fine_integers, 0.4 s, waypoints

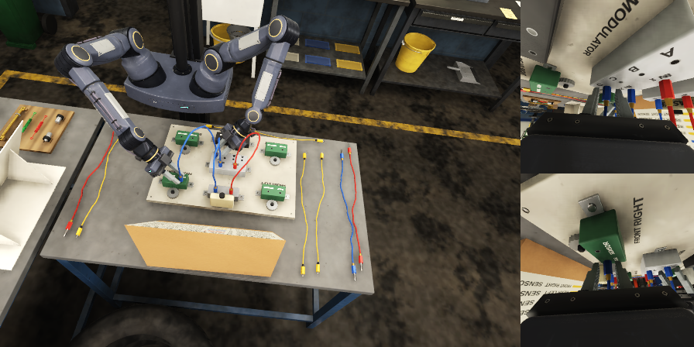R 566 138 59, 14 70 -70, -98 20 0, 28. L 425 263 62, 43 -57 -70, 80 61 0, 28. Base. Camera 1223 425 1108, -57 2 -82, -12 99 10
56616,13776,5864,-15507,18952,6524,2839,42456,26265,6153,10610,21431,-4461,2839,0,0,0

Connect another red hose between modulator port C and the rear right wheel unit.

55505,6327,8796,-18595,17695,6926,2839,38871,26301,11056,11123,23518,-3334,2839,-5,-1,4
